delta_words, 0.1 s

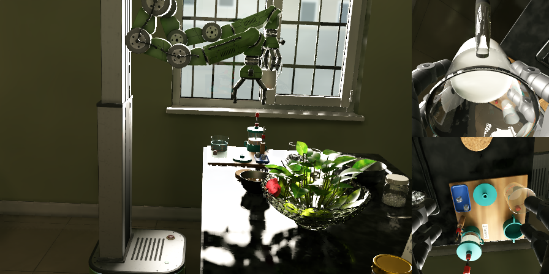R 195 301 1852, 0 100 -1, -100 0 9, 101, tips 18 -58 147, 18 59 147, -18 59 147, -18 -59 147. L 322 194 2254, 0 100 0, 50 0 -86, 65, tips 19 42 146, 18 -39 146, -18 -40 146, -18 43 146. Base. Camera 1354, 1 24 97, 100 -4 0

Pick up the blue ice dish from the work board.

R left 1 near 5 tipaway 0 close 1t500501500i500499500m500499500r500501500 L left 1 up 5 near 6 tipaway 0 close 15t499472494i503543486m503544486r503455486 B500500500
